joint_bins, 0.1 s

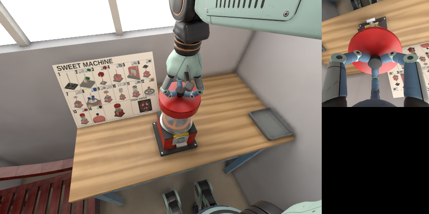R joints -8 -12 105 -2 74 -35, 348 44 291, 1 0 -100, 73 69 0, 24, tips 0 -21 131, 16 11 131, -17 9 131. Torso joints 117. Base. Camera 64 189 619, 59 -17 -79, -28 -96 0

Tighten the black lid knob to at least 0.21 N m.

128 128 128 127 128 172 17 128 128 128 128 128 128 128 128 128 128 128 128 128
